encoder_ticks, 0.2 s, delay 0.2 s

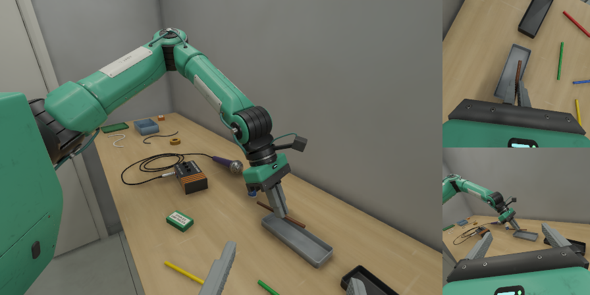R joints 34 35 -29 129 -102 44 -9, 505 -30 213, 32 94 -7, 94 -33 -6, 110. L joints -53 129 42 118 -85 39 16, 569 228 72, 31 -29 -90, -68 -73 0, 7. Torso joints 591. Camera 450 -177 419, -3 91 -41, 100 1 -4
2435,2446,1717,3519,891,2552,1945,110,1446,3520,2521,3389,1084,2497,2234,7,591

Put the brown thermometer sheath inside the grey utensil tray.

2433,2447,1718,3521,892,2551,1943,110,1372,3564,2558,3296,1192,2472,2017,0,592
